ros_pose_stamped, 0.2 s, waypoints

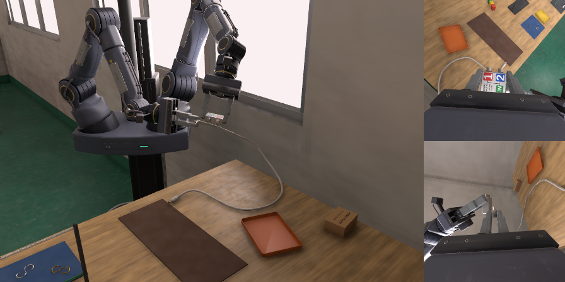R 413 277 210, 47 88 -2, 19 -12 -97, 11. L 457 341 240, 58 -25 -78, -19 -97 17, 54. Camera 1494 346 632, -91 -1 -41, -1 100 -2
right_pose: {position: {x: 0.4131, y: 0.2774, z: 0.2101}, orientation: {x: -0.708, y: 0.096, z: -0.245, w: 0.655}}
right_gripper: {position: 0.0114}
left_pose: {position: {x: 0.4574, y: 0.3408, z: 0.2398}, orientation: {x: 0.941, y: -0.062, z: 0.315, w: 0.112}}
left_gripper: {position: 0.0540}

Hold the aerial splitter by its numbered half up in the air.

right_pose: {position: {x: 0.3864, y: 0.2885, z: 0.2160}, orientation: {x: -0.704, y: 0.064, z: -0.213, w: 0.674}}
right_gripper: {position: 0.0000}
left_pose: {position: {x: 0.4663, y: 0.3418, z: 0.2424}, orientation: {x: 0.934, y: 0.012, z: 0.337, w: 0.120}}
left_gripper: {position: 0.0443}
